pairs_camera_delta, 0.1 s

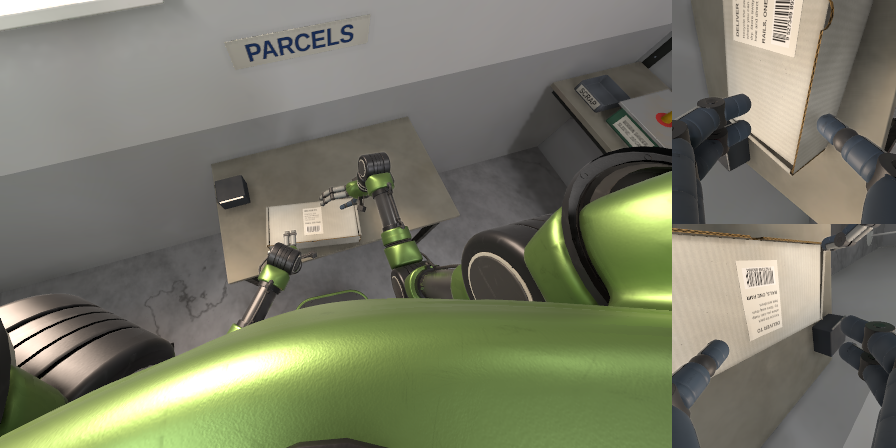R -8 -74 891, -73 36 58, -66 -16 -74, 88, tips 0 -54 145, 12 52 147, -12 52 147. L -159 71 911, -11 -40 91, 11 91 41, 52, tips 0 35 145, 12 -34 146, -12 -34 147. Base. Head -12 69. Camera 1814, 0 -36 -93

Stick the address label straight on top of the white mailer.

R: position x=-41 y=-38 z=+32 rotation rx=+0.5 ry=+0.8 rz=+1.9 grip=-1 thumb thumb_x=+0 thumb_y=+0 thumb_z=+0 index index_x=+0 index_y=+0 index_z=+0 middle middle_x=+0 middle_y=+0 middle_z=+0 | L: position x=+33 y=-38 z=+5 rotation rx=-0.1 ry=+0.6 rz=+1.6 grip=+1 thumb thumb_x=+0 thumb_y=+0 thumb_z=+0 index index_x=+0 index_y=+0 index_z=+0 middle middle_x=+0 middle_y=+0 middle_z=+0 | base forward=+0 left=+0 turn_left=+0.0
